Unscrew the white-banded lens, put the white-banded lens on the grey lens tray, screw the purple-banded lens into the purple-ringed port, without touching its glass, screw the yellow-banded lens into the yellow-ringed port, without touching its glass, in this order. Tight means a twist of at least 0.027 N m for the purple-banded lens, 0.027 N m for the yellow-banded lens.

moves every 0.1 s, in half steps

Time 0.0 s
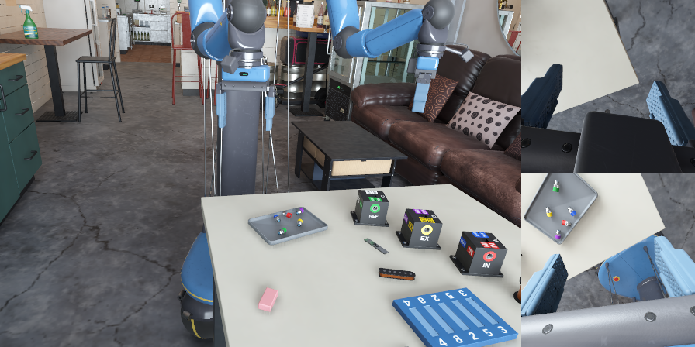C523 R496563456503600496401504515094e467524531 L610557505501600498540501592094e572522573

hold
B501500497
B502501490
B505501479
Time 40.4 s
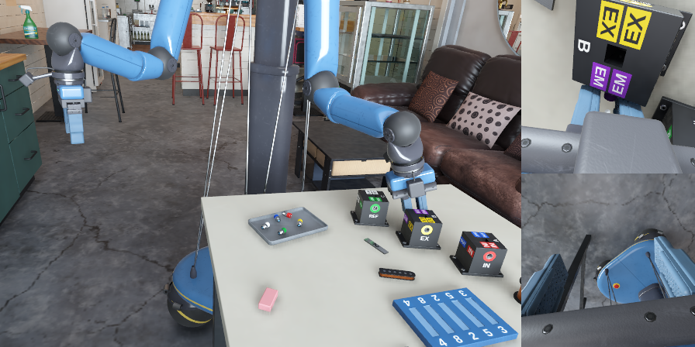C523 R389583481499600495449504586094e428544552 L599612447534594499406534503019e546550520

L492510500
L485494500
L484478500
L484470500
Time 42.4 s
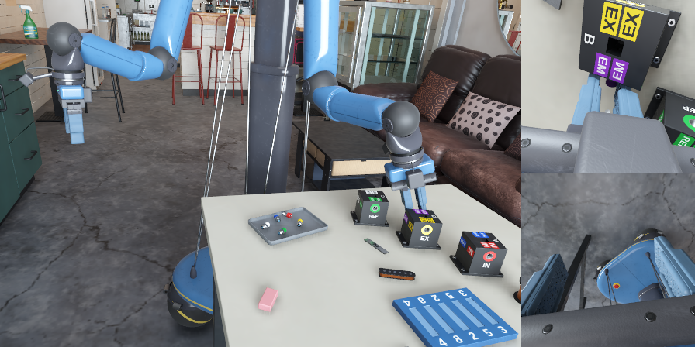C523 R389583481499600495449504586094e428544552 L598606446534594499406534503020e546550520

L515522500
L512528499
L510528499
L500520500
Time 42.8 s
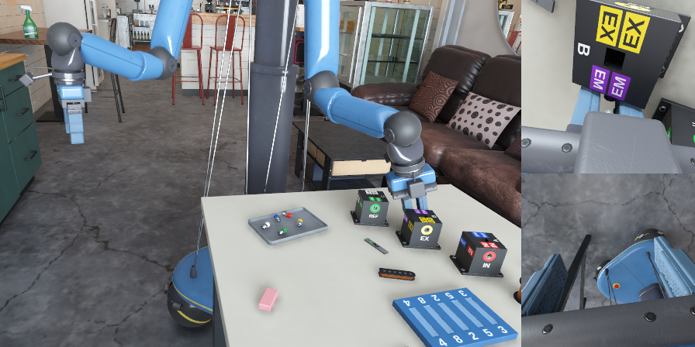C523 R389583481499600495449504586094e428544552 L599611446534594499406534503020e546550519

L492510500
L485494500
L484478500
L484472500
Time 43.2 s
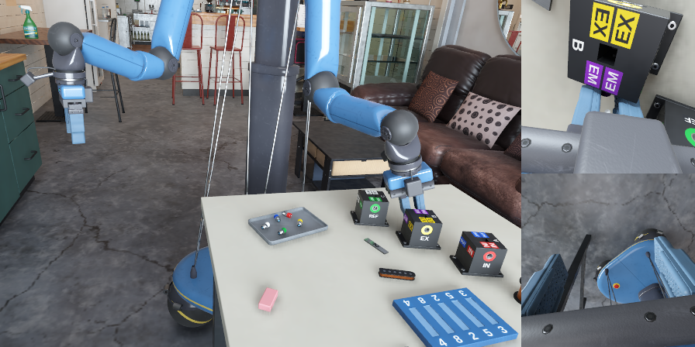C523 R389583481498600495448504586094e428544552 L597610446534594499406534503019e546550520

L486470502501500502500
L496480501500500516500
L504490499501500535500
L504496499501500558500
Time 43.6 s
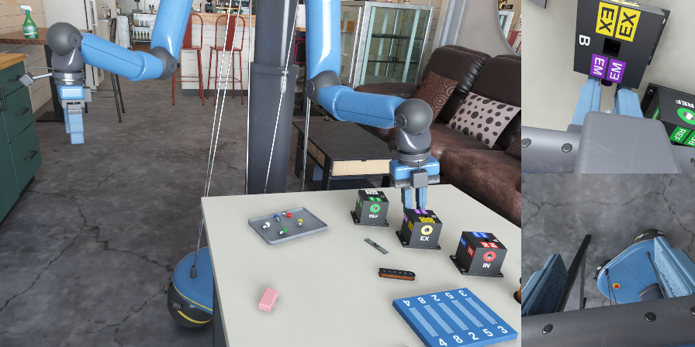C523 R389583481499600495449504586094e428544552 L596606446516599500401516503019e548549518

L501500502501500570500
L500498500500500562500
L500496500502500545500
L500496500501500525500
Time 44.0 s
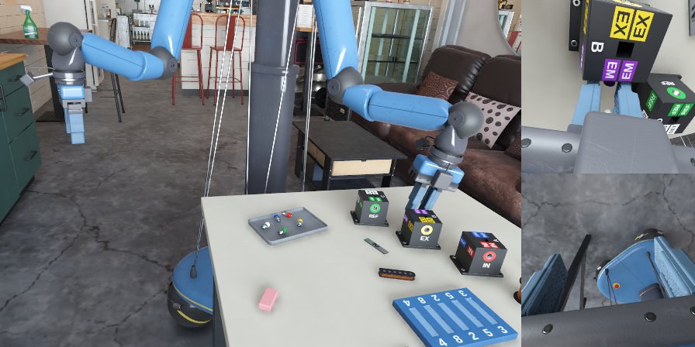C523 R389583481499600495449504586094e428544552 L597606446475597501403475503019e560545508

hold
hold
hold
L500500500500500500495
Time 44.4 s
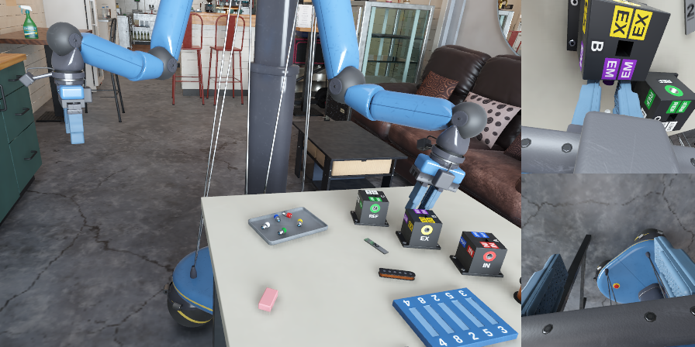C523 R389583481499600495449504586094e428544552 L596606446474597501403474503019e561545507

hold
hold
L501500502
hold
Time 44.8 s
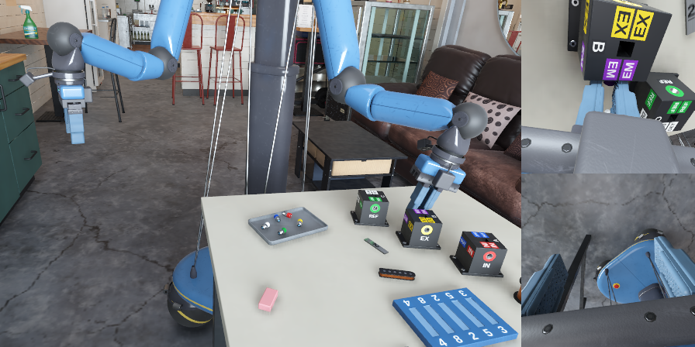C523 R389583481499600495448504586094e428544552 L597606446474596501404474503014e561545507

L500500500500500500496
L500500500
L502500499500500500497
hold
L500500500500500500497
L500500500501500498500
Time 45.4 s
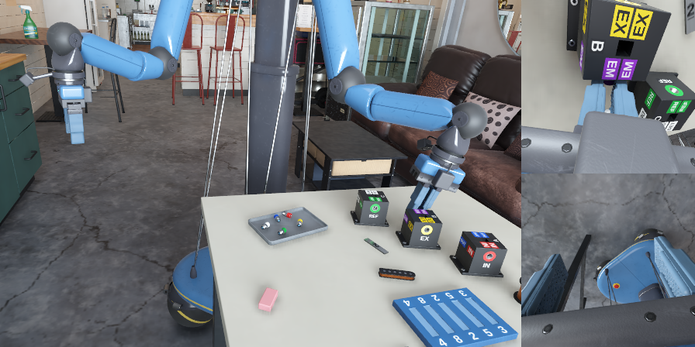C523 R389583481499600495449504586094e428544552 L596606446474596501404474503011e561545507

L502500499501500487500
L502500499500500477500
L502502499499500465500
L502502499498500455500
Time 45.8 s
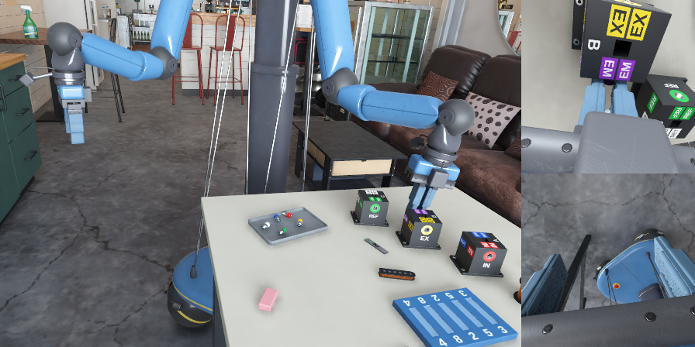C523 R389583481499600495449504586094e428544552 L596606446490599501401490503011e556547511

L502502499499500451500
L502500499499500451500
L502500499499500451500
L502500499499500452500
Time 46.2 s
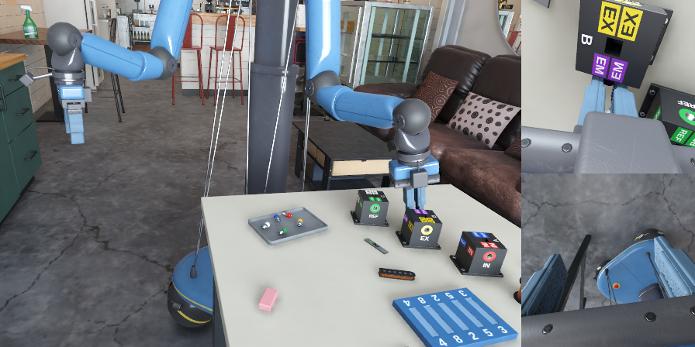C523 R389583481499600495449504586094e428544552 L597606446524597500403524503011e546550519

L502500499499502452500
L502498499498502453500
L502498499498502461500
L500498500499500473500
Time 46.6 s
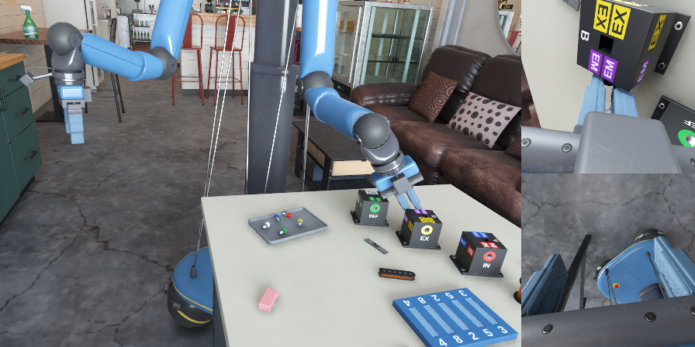C523 R389583481499600495449504586094e428544552 L597606446560580498420560503011e542550524

L500500500499500488500
hold
hold
L500500500500500500511
hold
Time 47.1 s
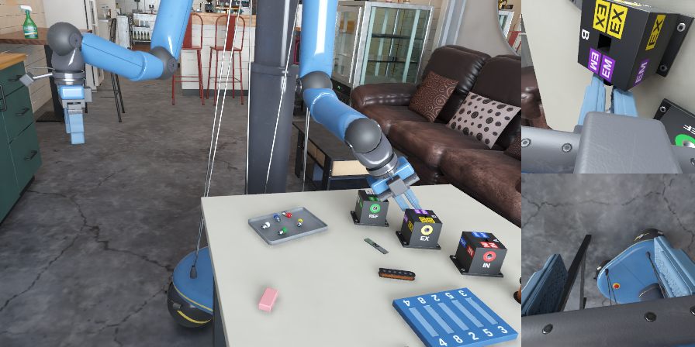C523 R389583481499600495449504586094e428544552 L597606446564576498424564502011e542550525

hold
hold
hold
hold
L500498500
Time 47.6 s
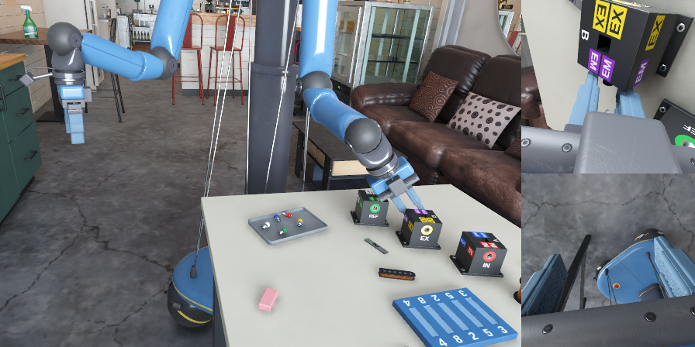C523 R389583481499600495449504586094e428544552 L597606446564577498423564502022e542550525

L493486504501500502500
L481470505502500506503
L467454507499502511500
L455444508494504514500
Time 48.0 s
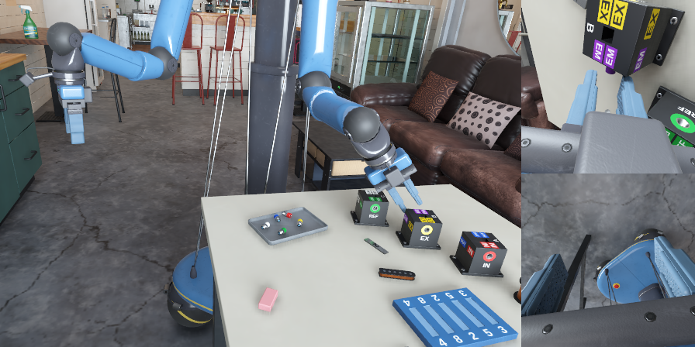C523 R389583481499600495449504586094e428544552 L593599447561579497421561503025e541551527

L440448502483508521500
L431460496474512528503
L431468492471516529500
L432476487469518531500
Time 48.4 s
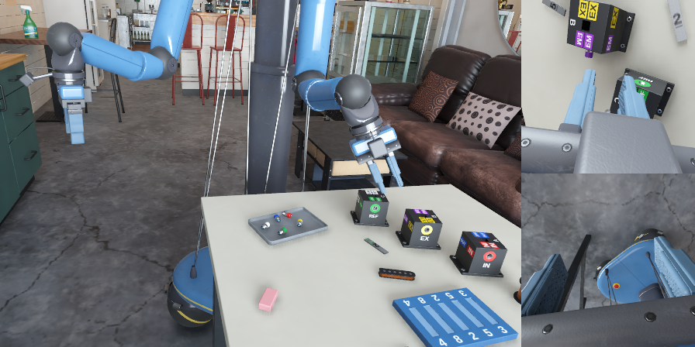C523 R389583481499600495449504586094e428544552 L579590447544587478411545501028e539551537

L427482489476516534500
L419488491485516535503
L409502492492516533500
L398520492499516527500
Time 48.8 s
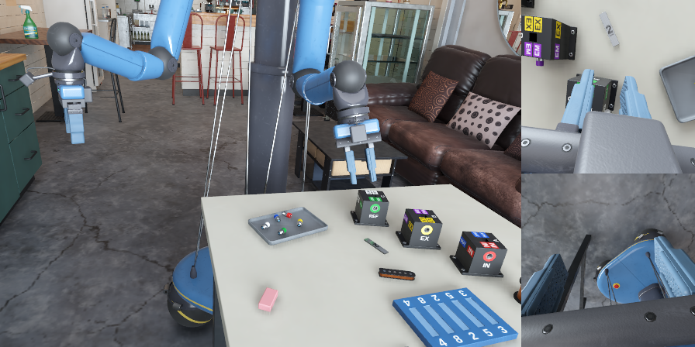C523 R389583481499600495449504586094e428544552 L564587445521591464403525507031e538550544

L401540496512512520500
L409554502525510514500
L419560506536508511500
L427558505544506511503
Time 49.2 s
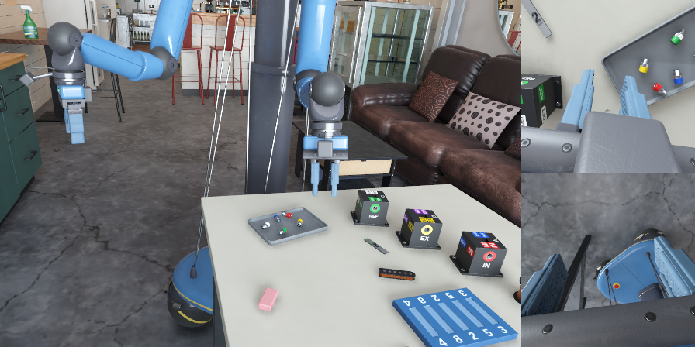C523 R389583481499600495449504586094e428544552 L543596445506596474402511517031e540551537

L441546506540506510500
L458532505529506507500
L476516504
L492502502504500501500
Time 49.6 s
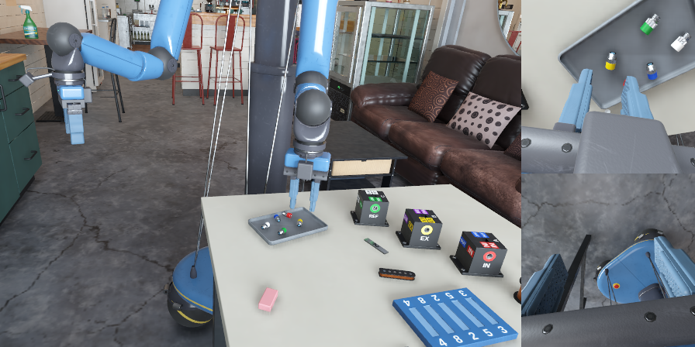C523 R389583481499600495449504586094e428544552 L531606446501600500403501523034e540551526

hold
hold
hold
hold
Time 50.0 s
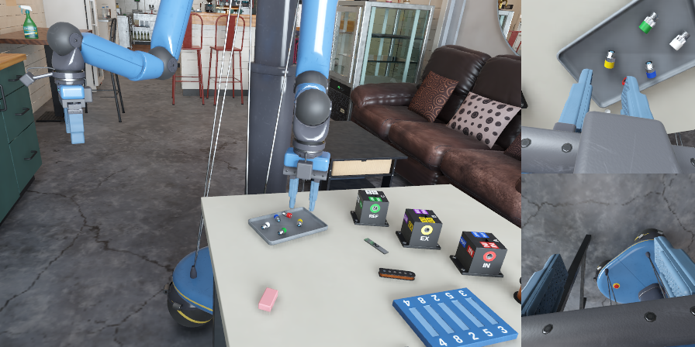C523 R389583481499600495449504586094e428544552 L531605447500600500403500522034e539550526

L499512498500500500488
L499522496500498500500
L499530496
L499532496498498501500
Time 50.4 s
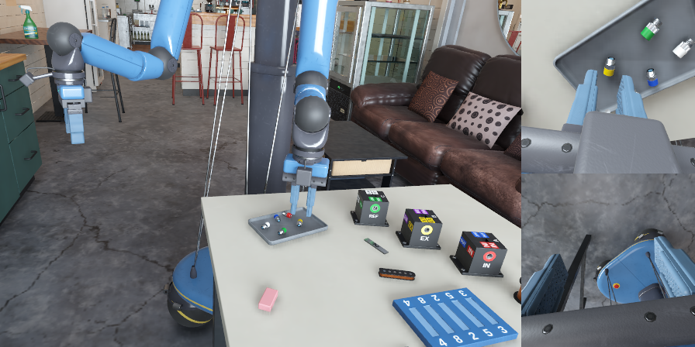C523 R389583481499600495449504586094e428544552 L531610446500600501402500522022e539550525

L499528498
L500520500
L500514500
L500510500
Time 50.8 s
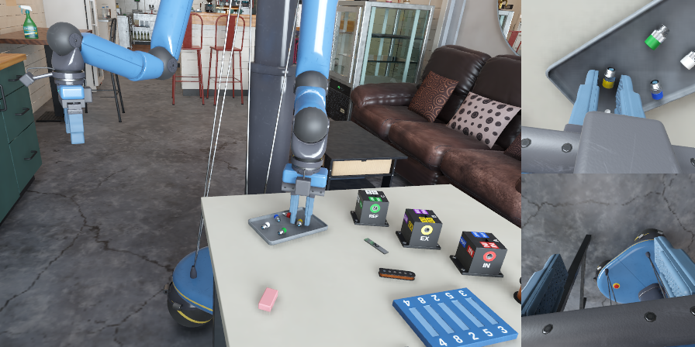C523 R389583481499600495449504586094e428544552 L531615446500600500402500521022e539550525

hold
hold
L500500500500500500485
hold
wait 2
